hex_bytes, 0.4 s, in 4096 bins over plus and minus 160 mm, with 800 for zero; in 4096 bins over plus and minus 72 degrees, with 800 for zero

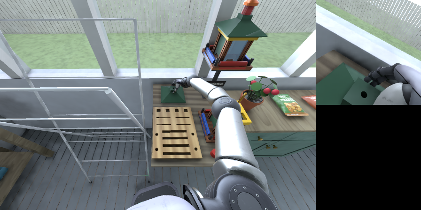R 112 579 620, -43 90 0, 0 0 100, 57, tips 12 5 104, 20 74 105, 5 74 106, -8 34 55. Base. Head -15 51. Camera 1440, 0 78 63, 100 0 0

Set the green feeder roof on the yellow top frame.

8008008008008008007808038668008007A1800800794800800800800800800800800800
